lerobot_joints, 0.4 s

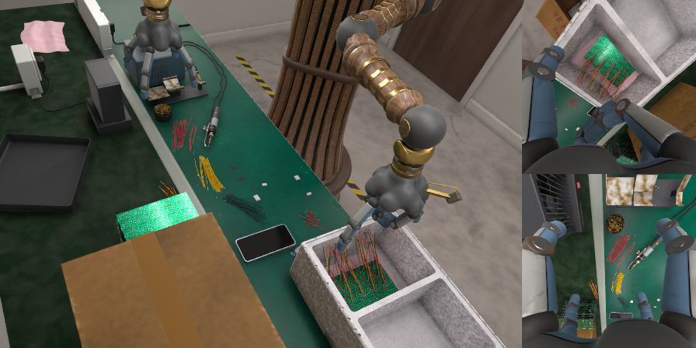R joints 77 73 -69 116 82 -116 -56, 557 -478 231, 0 0 -100, 0 100 0, 193, tips 0 -107 180, 111 0 178, 0 106 180, -111 0 178. L joints -30 90 80 56 -87 -89 -166, 915 218 244, 12 10 -99, 76 63 16, 0, tips 0 -34 116, 109 0 180, 0 5 142, -110 0 179. Torso joints 236. Camera 1501 -29 962, -67 -6 -74, -25 96 14
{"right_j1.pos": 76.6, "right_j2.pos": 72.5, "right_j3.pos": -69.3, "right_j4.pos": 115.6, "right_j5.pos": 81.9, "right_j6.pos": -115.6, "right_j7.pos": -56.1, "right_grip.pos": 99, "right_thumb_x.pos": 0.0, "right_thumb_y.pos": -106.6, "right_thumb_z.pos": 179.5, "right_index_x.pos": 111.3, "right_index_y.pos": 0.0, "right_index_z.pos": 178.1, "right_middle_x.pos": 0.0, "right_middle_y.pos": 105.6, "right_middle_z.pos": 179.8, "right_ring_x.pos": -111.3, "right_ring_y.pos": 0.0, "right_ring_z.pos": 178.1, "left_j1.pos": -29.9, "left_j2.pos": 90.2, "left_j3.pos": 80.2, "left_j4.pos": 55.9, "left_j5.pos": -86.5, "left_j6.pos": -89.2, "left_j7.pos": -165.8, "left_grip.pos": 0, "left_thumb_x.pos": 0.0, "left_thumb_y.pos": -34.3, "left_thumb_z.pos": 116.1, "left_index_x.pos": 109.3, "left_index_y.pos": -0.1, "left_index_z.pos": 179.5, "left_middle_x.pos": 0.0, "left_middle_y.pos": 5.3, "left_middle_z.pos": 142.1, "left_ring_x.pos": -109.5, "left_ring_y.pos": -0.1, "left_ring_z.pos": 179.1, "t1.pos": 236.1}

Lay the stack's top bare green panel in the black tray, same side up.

{"right_j1.pos": 76.6, "right_j2.pos": 72.5, "right_j3.pos": -69.3, "right_j4.pos": 115.6, "right_j5.pos": 81.9, "right_j6.pos": -115.6, "right_j7.pos": -56.1, "right_grip.pos": 59, "right_thumb_x.pos": 0.0, "right_thumb_y.pos": -53.2, "right_thumb_z.pos": 185.8, "right_index_x.pos": 113.4, "right_index_y.pos": 0.0, "right_index_z.pos": 177.0, "right_middle_x.pos": 0.0, "right_middle_y.pos": 76.6, "right_middle_z.pos": 186.0, "right_ring_x.pos": -113.4, "right_ring_y.pos": 0.0, "right_ring_z.pos": 177.0, "left_j1.pos": -29.9, "left_j2.pos": 90.2, "left_j3.pos": 80.2, "left_j4.pos": 55.9, "left_j5.pos": -86.5, "left_j6.pos": -89.2, "left_j7.pos": -165.8, "left_grip.pos": 0, "left_thumb_x.pos": 0.0, "left_thumb_y.pos": -33.6, "left_thumb_z.pos": 120.5, "left_index_x.pos": 109.5, "left_index_y.pos": -0.1, "left_index_z.pos": 179.3, "left_middle_x.pos": 0.0, "left_middle_y.pos": 13.2, "left_middle_z.pos": 131.1, "left_ring_x.pos": -108.7, "left_ring_y.pos": -0.1, "left_ring_z.pos": 179.4, "t1.pos": 236.1}
